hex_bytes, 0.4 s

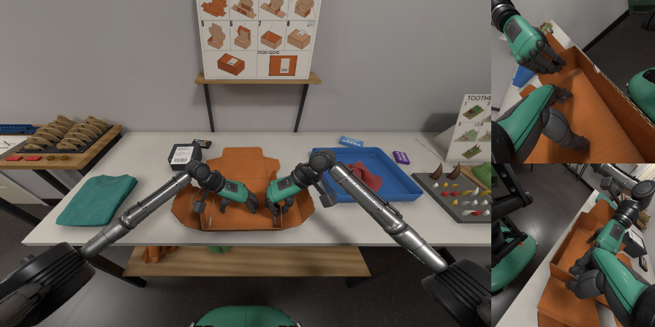R 106 474 275, 10 99 -4, -100 10 -1, 0, tips 16 38 124, 22 52 125, 4 52 124, -12 48 121, -27 51 109. L -27 520 308, 1 100 2, -100 1 -1, 96, tips 16 6 124, 21 -104 125, 3 -106 125, -13 -104 121, -28 -100 105. Base. Head 0 38. Camera 535, 0 69 73, 100 0 0

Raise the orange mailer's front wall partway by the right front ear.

76A80A8987FB8BA7E9FFF80F77483180D84B8148008008007F782F81980080080080080080080080080008D80080080080080080080881D7FB800800800800800800800800800800800
